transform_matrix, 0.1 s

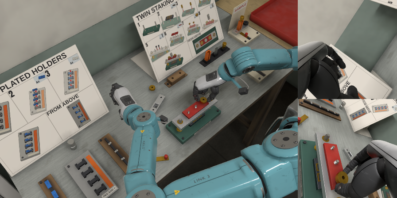R 415 54 111, 0 0 -100, 70 71 0, 13, tips 14 27 124, 15 65 126, 7 44 73. L 565 330 173, 54 10 -84, -83 24 -50, 27, tips 16 -18 106, 16 -76 108, 6 -43 74. Base. Camera 29 614 1006, 46 -37 -81, -64 -77 -2
right matrix: -0.712 0.702 0.002 0.415 0.702 0.712 0.000 0.054 -0.001 0.001 -1.000 0.111; gripper: 0.013; thumb: 0.014 0.027 0.124; index: 0.015 0.065 0.126; middle: 0.007 0.044 0.073
left matrix: -0.153 -0.830 0.536 0.565 -0.965 0.243 0.101 0.330 -0.214 -0.502 -0.838 0.173; gripper: 0.027; thumb: 0.016 -0.018 0.106; index: 0.016 -0.076 0.108; middle: 0.006 -0.043 0.074
base: 0.000 0.000 0.000

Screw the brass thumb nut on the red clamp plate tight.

right matrix: -0.712 0.703 0.001 0.414 0.703 0.712 0.000 0.054 -0.001 0.001 -1.000 0.111; gripper: 0.017; thumb: 0.009 0.024 0.124; index: 0.020 0.068 0.126
left thumb: 0.016 -0.018 0.107; index: 0.016 -0.077 0.108; middle: 0.006 -0.043 0.075
